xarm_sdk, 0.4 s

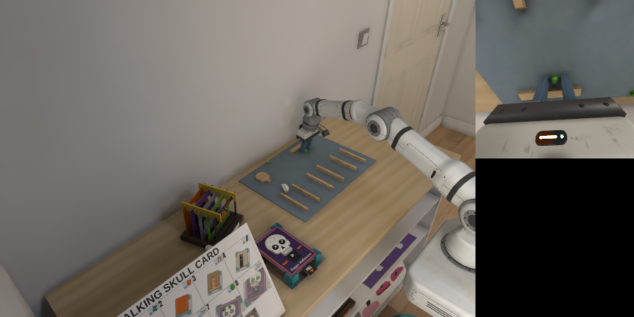R 816 -189 21, 13 -1 -99, 3 100 -1, 25. Base. Camera -34 1005 1049, 59 -54 -59, -70 -71 -5
arm.set_servo_cartesian([816.5, -188.7, 21.1, -179.7, 7.8, 178.4])
arm.set_gripper_position(193)
base.move(0.0, 0.0, 0.0)

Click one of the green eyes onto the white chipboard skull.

arm.set_servo_cartesian([816.7, -188.5, 21.1, -179.7, 7.7, 178.4])
arm.set_gripper_position(0)
base.move(-0.1, 0.0, 0.0)
